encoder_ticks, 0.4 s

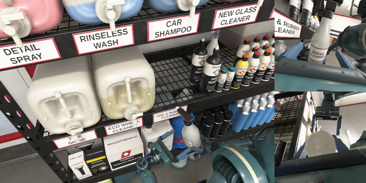R joints 35 4 -86 84 31 46 3, 304 219 775, 7 77 64, -99 12 -3, 77. L joints -34 47 32 114 -21 79 -86, 289 289 833, 19 -95 25, -98 -19 3, 110. Torso joints 169. Camera -114 564 1552, 74 -16 -65, -27 -96 -7
2443,2094,1075,3000,2397,2570,2084,77,1655,2586,2410,3350,1804,2946,1071,110,169

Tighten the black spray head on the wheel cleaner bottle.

2443,2093,1075,3000,2397,2570,2084,67,1679,2584,2363,3406,1778,2875,1078,110,169
